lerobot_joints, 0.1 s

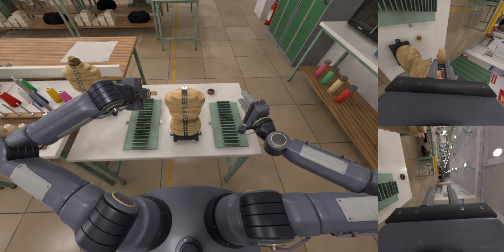R joints 90 59 88 141 -7 -36 16, 475 -240 348, 97 26 -1, 0 0 100, 31. L joints 56 61 105 119 79 -71 -30, 510 159 350, 72 -25 -65, 67 0 74, 16. Torso joints 534. Base. Camera 43 -3 788, 56 -2 -83, -3 -100 0
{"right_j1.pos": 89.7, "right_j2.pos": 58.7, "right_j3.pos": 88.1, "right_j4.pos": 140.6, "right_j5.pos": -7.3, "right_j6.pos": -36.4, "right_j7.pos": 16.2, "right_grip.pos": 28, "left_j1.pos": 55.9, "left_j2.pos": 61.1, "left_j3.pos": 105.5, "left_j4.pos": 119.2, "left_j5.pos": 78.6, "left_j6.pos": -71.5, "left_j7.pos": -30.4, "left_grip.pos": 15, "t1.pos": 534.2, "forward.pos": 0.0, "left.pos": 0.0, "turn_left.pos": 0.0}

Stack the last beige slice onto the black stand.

{"right_j1.pos": 90.8, "right_j2.pos": 59.2, "right_j3.pos": 88.4, "right_j4.pos": 140.0, "right_j5.pos": -7.9, "right_j6.pos": -35.0, "right_j7.pos": 16.3, "right_grip.pos": 28, "left_j1.pos": 51.5, "left_j2.pos": 58.4, "left_j3.pos": 106.4, "left_j4.pos": 119.2, "left_j5.pos": 71.2, "left_j6.pos": -69.8, "left_j7.pos": -25.7, "left_grip.pos": 0, "t1.pos": 535.0, "forward.pos": 0.1, "left.pos": -0.1, "turn_left.pos": 0.0}
